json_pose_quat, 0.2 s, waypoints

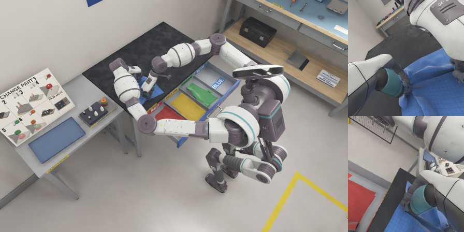R 726 246 847, 0 1 -100, 7 100 1, 0, tips 19 51 153, 30 61 154, 5 61 154. L 884 219 860, 0 0 -100, -2 100 0, 0, tips 25 -57 152, 30 -75 152, 6 -61 155. Base. Camera -5 928 2158, 31 -44 -84, -75 -66 7
{"right": {"position": [0.726, 0.246, 0.847], "rotation": [0.000, 0.035, 0.999, 0.007], "gripper": 0.000, "thumb": [0.019, 0.051, 0.153], "index": [0.030, 0.061, 0.154], "middle": [0.005, 0.061, 0.154]}, "left": {"position": [0.884, 0.219, 0.860], "rotation": [0.002, -0.008, 1.000, 0.001], "gripper": 0.000, "thumb": [0.025, -0.057, 0.152], "index": [0.030, -0.075, 0.152], "middle": [0.006, -0.061, 0.155]}, "base": [0.000, 0.000, 0.000]}

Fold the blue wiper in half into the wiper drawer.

{"right": {"position": [0.726, 0.246, 0.857], "rotation": [0.000, 0.035, 0.999, 0.010], "thumb": [0.025, 0.082, 0.140], "index": [0.028, 0.041, 0.145], "middle": [0.007, 0.052, 0.149]}, "left": {"position": [0.884, 0.220, 0.861], "rotation": [0.000, -0.004, 1.000, -0.002], "thumb": [0.025, -0.082, 0.140], "index": [0.030, -0.064, 0.148], "middle": [0.007, -0.051, 0.150]}, "base": [0.000, 0.000, -0.001]}
